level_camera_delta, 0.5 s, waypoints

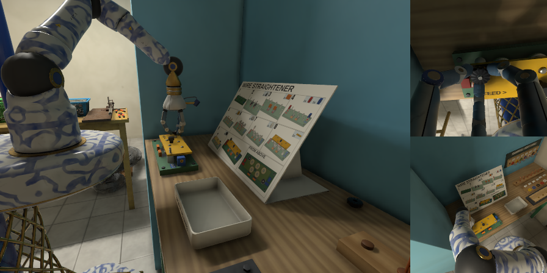R -121 214 783, 0 100 1, -30 1 -95, 24, tips 0 -18 147, 19 12 146, -17 10 146. Base. Camera 280, 0 29 96, 100 -1 0

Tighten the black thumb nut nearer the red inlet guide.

R500500500499522500506t500498500i501501500m497501501 B500500500
